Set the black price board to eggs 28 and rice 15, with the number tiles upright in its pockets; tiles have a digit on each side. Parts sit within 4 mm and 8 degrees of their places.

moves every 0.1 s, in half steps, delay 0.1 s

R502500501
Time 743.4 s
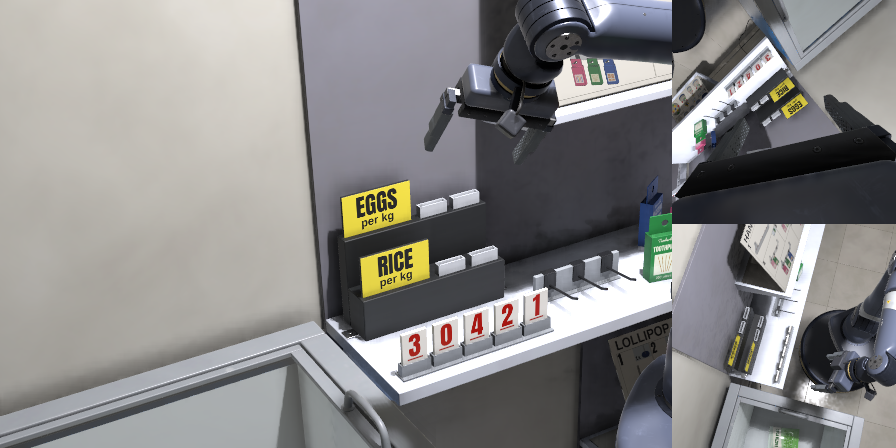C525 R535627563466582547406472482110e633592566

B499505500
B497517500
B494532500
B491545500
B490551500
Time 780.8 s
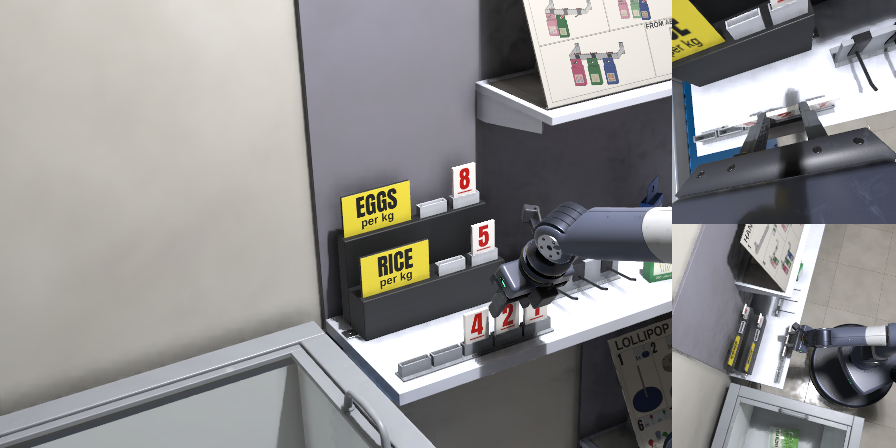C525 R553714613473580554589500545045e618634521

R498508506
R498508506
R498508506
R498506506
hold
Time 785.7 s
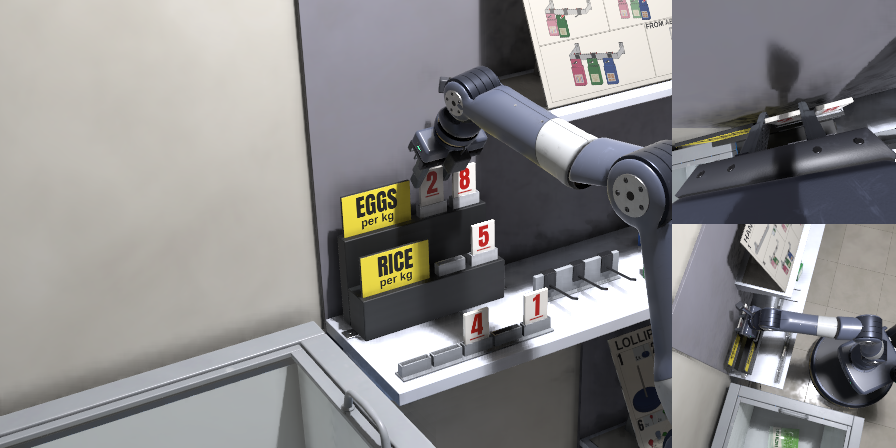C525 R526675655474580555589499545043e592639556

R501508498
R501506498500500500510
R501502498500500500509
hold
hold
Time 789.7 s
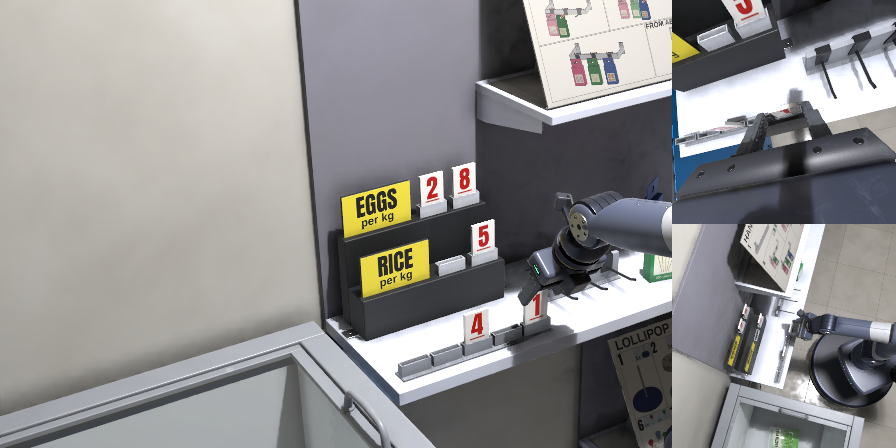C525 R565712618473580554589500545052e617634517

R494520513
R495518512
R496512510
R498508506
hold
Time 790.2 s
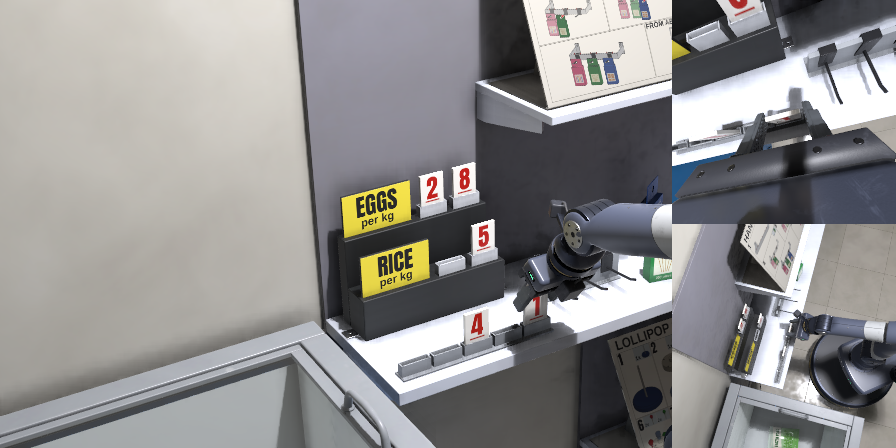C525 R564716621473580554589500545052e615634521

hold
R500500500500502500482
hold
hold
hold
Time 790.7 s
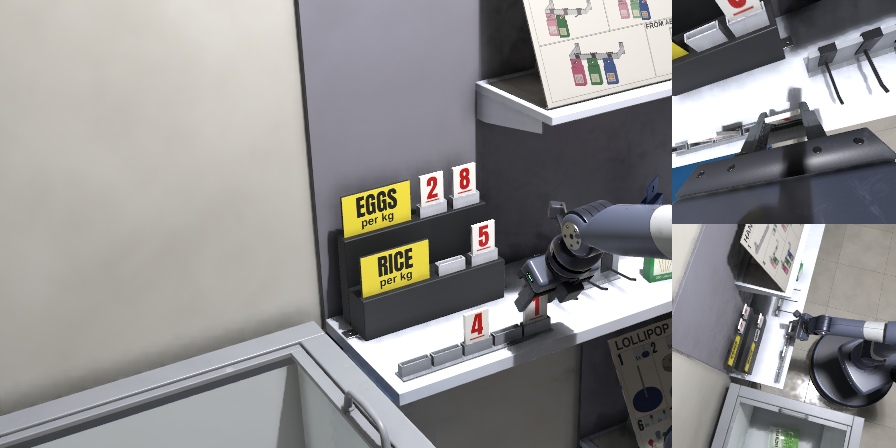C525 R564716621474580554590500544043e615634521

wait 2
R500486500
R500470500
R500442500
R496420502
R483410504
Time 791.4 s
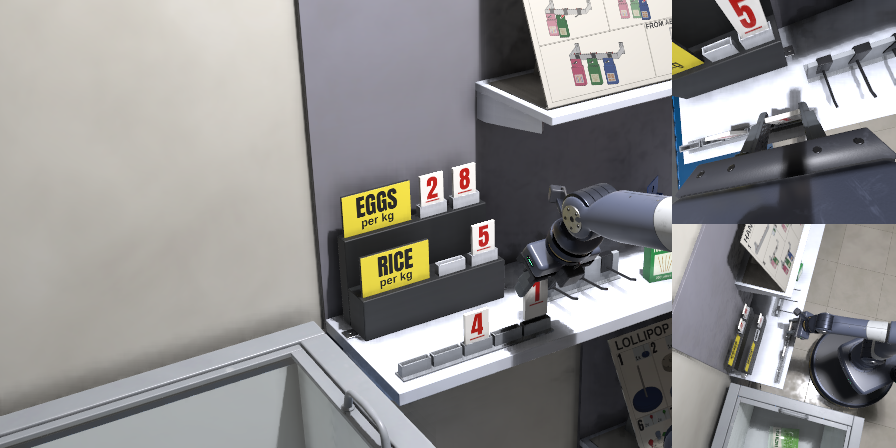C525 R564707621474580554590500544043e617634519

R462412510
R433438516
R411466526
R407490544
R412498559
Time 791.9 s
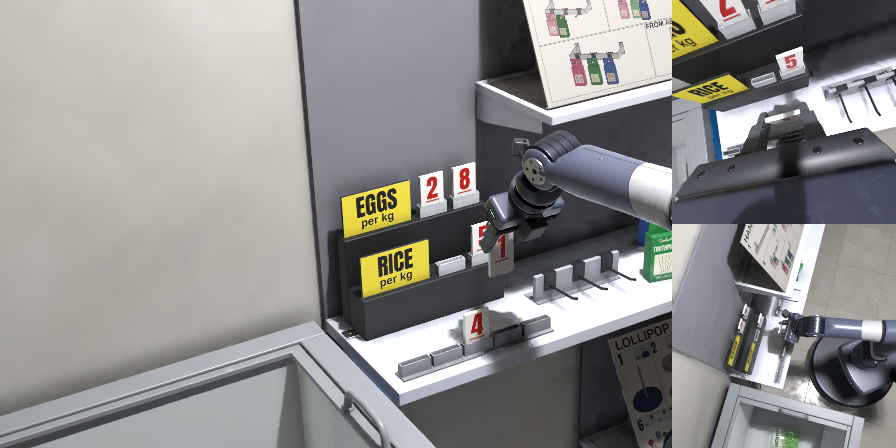C525 R546690627474580554590499544043e612633528

R427504569
R444506571
R464506556
R483502535
R494500516
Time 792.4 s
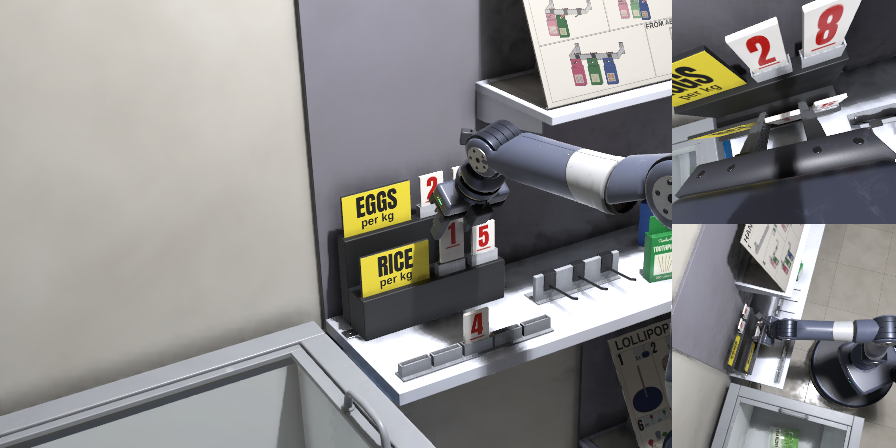C525 R532692641474580554590500544043e600635543

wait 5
R501498498
hold
hold
hold
R503500500
R503504500
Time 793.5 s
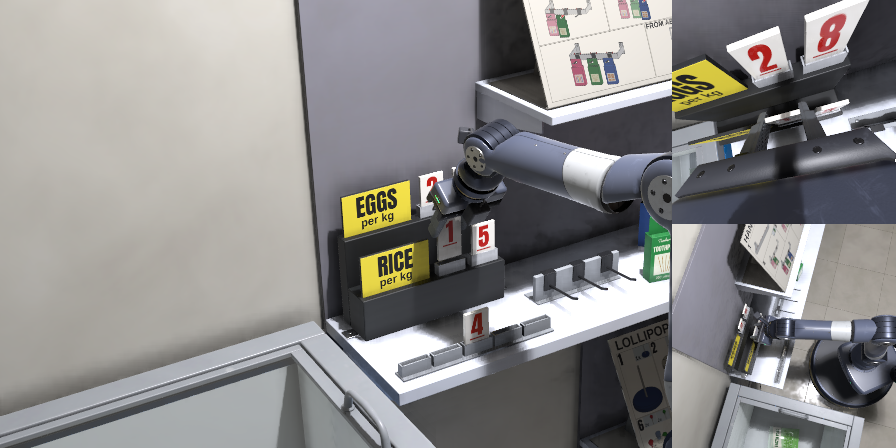C525 R532692642474580554590500544043e599635545

R502506501
R502510501
R503510500
R501510498
R500510500
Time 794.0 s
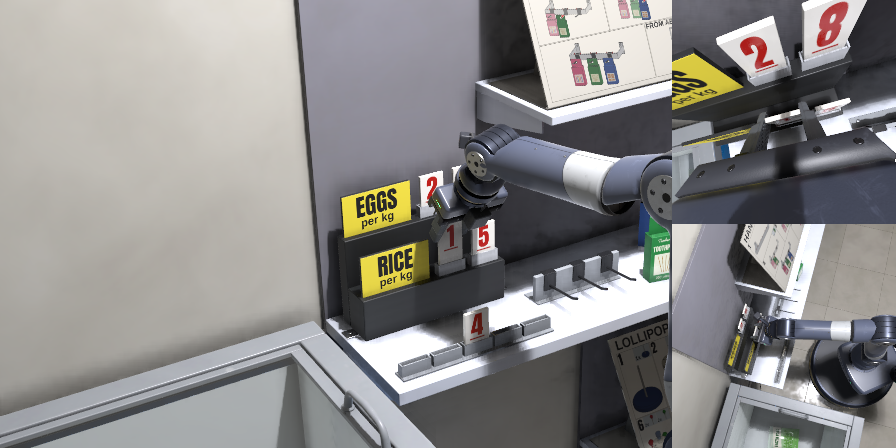C525 R532694642474580554590500544043e599635545

R500512500
R500512500
R501510498
R501510498
R502508501
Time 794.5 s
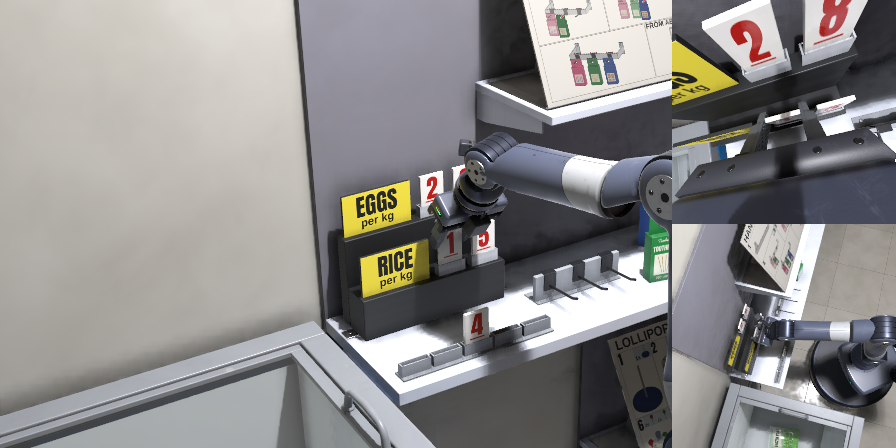C525 R532697642474580554590500544043e599635545

R502504501500500500510
R500502500500500500509
R501500498
hold
hold
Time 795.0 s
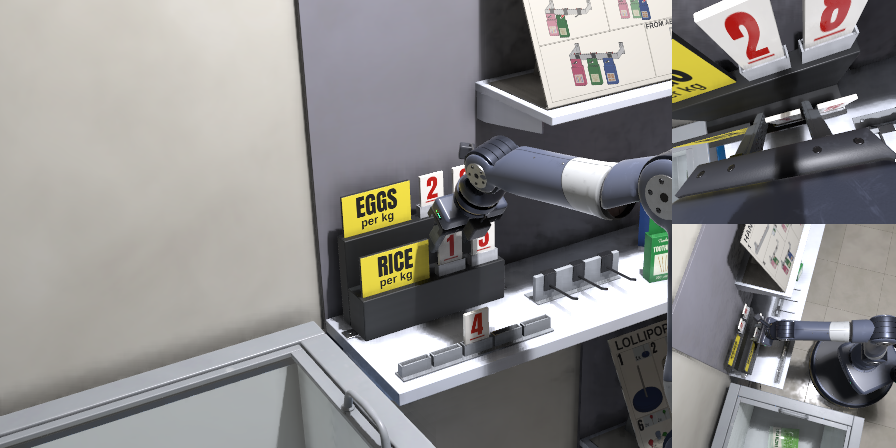C525 R532698643474580554590500544052e599635545

hold
hold
R504488493
R509472481
R519450463502500501500
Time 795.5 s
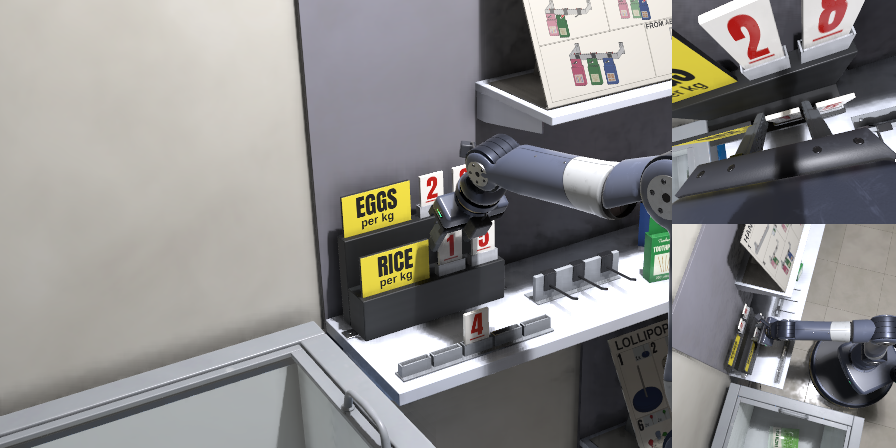C525 R533697641474580554590500544052e599635545

R527436447506500502500
R535438432509500505500
R534448427512498505500
R528466443507498504500
R517480465503500503500
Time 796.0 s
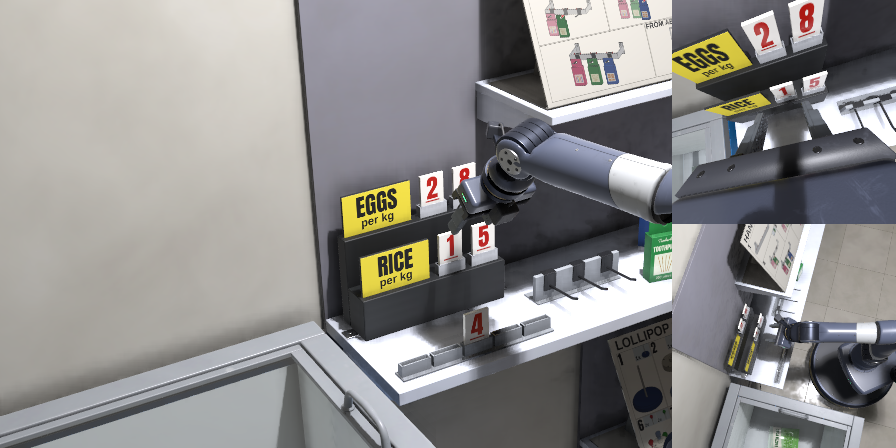C525 R541682625470575560589499545052e612633528

R507492485
hold
hold
hold
hold
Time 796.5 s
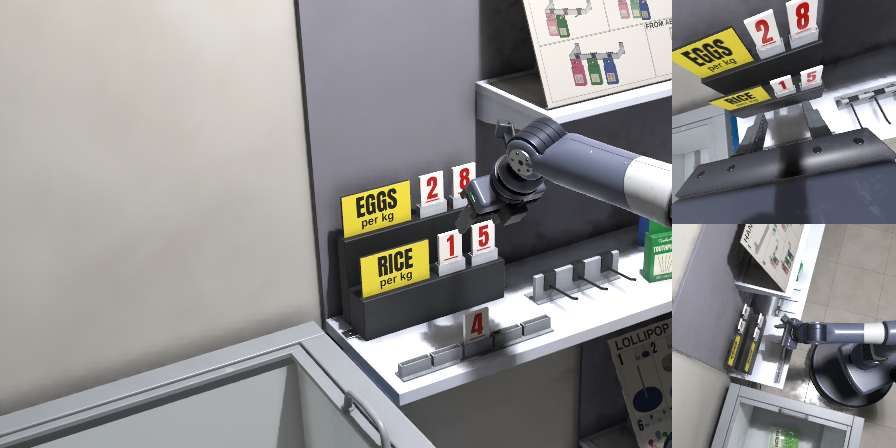C525 R542680622470574560589500545052e616634524

hold
hold
hold
hold
hold
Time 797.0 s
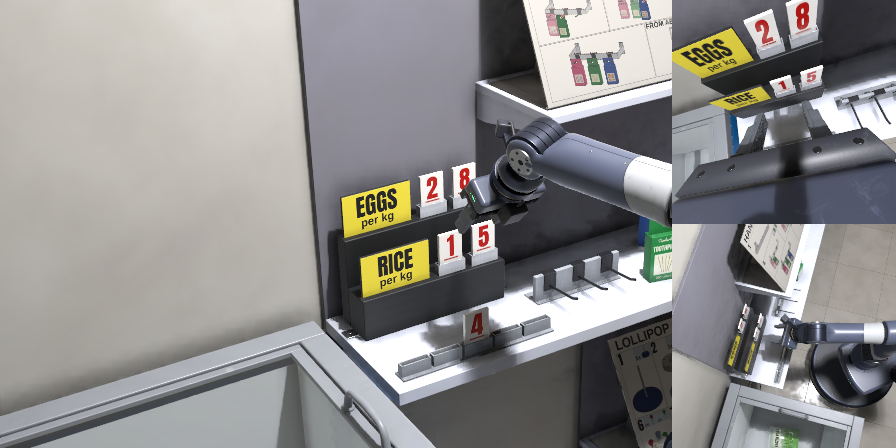C525 R542680622470574560589500545052e616634524

hold
hold
hold
hold
hold
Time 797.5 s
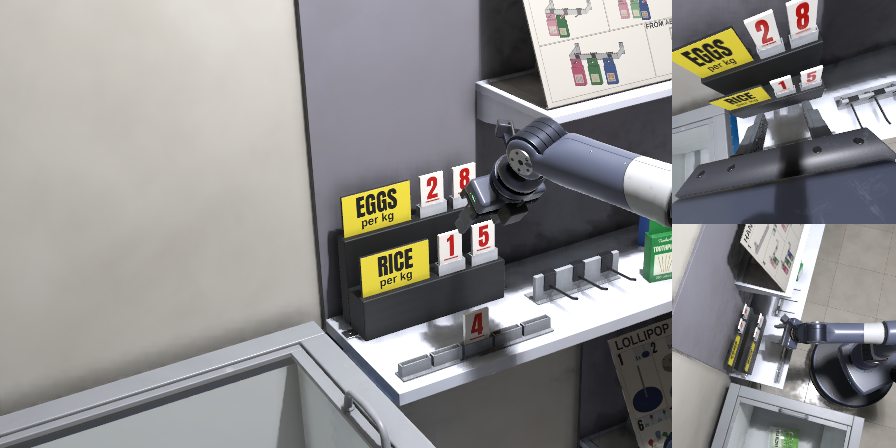C525 R542680622470574560589500545052e616634524

done
